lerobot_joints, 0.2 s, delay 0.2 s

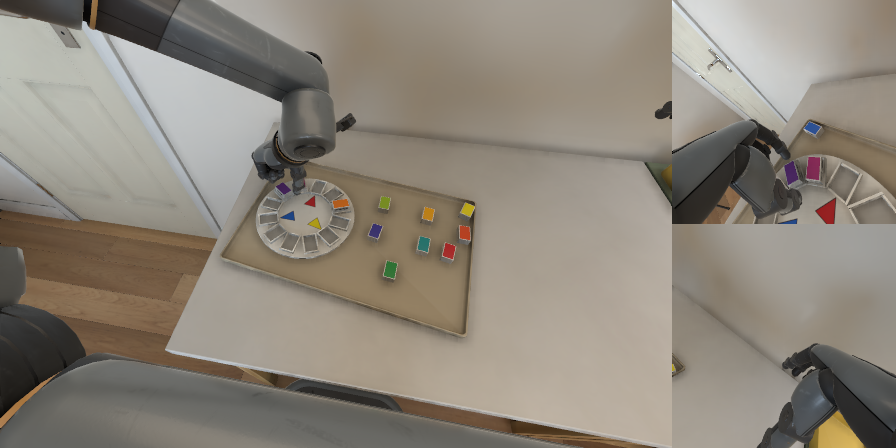R joints 2 88 21 118 82 -78 28, 518 -418 1026, 0 0 -100, 100 0 0, 96, tips 17 -13 122, 29 106 123, 6 107 125, -18 107 121. L joints 119 55 -125 108 -97 74 -50, 512 183 838, 1 -1 -100, -52 -85 0, 26, tips 17 -17 124, 26 -76 125, 6 -44 75, -13 -40 66. Torso joints 531. Camera 121 13 1275, 57 10 -82, 17 -99 0
{"right_j1.pos": 1.8, "right_j2.pos": 88.1, "right_j3.pos": 21.0, "right_j4.pos": 117.8, "right_j5.pos": 81.5, "right_j6.pos": -78.3, "right_j7.pos": 28.3, "right_grip.pos": 100, "right_thumb_x.pos": 16.9, "right_thumb_y.pos": -12.7, "right_thumb_z.pos": 121.9, "right_index_x.pos": 29.1, "right_index_y.pos": 106.0, "right_index_z.pos": 123.5, "right_middle_x.pos": 5.6, "right_middle_y.pos": 107.0, "right_middle_z.pos": 124.6, "right_ring_x.pos": -18.0, "right_ring_y.pos": 106.8, "right_ring_z.pos": 121.1, "left_j1.pos": 119.3, "left_j2.pos": 54.6, "left_j3.pos": -125.2, "left_j4.pos": 108.1, "left_j5.pos": -96.8, "left_j6.pos": 73.6, "left_j7.pos": -50.0, "left_grip.pos": 27, "left_thumb_x.pos": 16.8, "left_thumb_y.pos": -17.1, "left_thumb_z.pos": 123.7, "left_index_x.pos": 26.2, "left_index_y.pos": -75.7, "left_index_z.pos": 124.8, "left_middle_x.pos": 5.6, "left_middle_y.pos": -43.8, "left_middle_z.pos": 74.7, "left_ring_x.pos": -13.1, "left_ring_y.pos": -40.1, "left_ring_z.pos": 66.4, "t1.pos": 531.1}

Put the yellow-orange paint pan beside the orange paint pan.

{"right_j1.pos": 1.8, "right_j2.pos": 88.1, "right_j3.pos": 21.0, "right_j4.pos": 117.8, "right_j5.pos": 81.5, "right_j6.pos": -78.3, "right_j7.pos": 28.3, "right_grip.pos": 100, "right_thumb_x.pos": 16.8, "right_thumb_y.pos": -12.7, "right_thumb_z.pos": 121.9, "right_index_x.pos": 29.1, "right_index_y.pos": 105.9, "right_index_z.pos": 123.5, "right_middle_x.pos": 5.6, "right_middle_y.pos": 107.0, "right_middle_z.pos": 124.6, "right_ring_x.pos": -18.0, "right_ring_y.pos": 106.8, "right_ring_z.pos": 121.1, "left_j1.pos": 120.4, "left_j2.pos": 45.4, "left_j3.pos": -119.3, "left_j4.pos": 107.5, "left_j5.pos": -98.2, "left_j6.pos": 70.0, "left_j7.pos": -56.0, "left_grip.pos": 28, "left_thumb_x.pos": 16.7, "left_thumb_y.pos": -17.2, "left_thumb_z.pos": 123.7, "left_index_x.pos": 26.2, "left_index_y.pos": -75.5, "left_index_z.pos": 124.8, "left_middle_x.pos": 5.6, "left_middle_y.pos": -43.9, "left_middle_z.pos": 74.1, "left_ring_x.pos": -13.3, "left_ring_y.pos": -40.6, "left_ring_z.pos": 66.0, "t1.pos": 531.2}
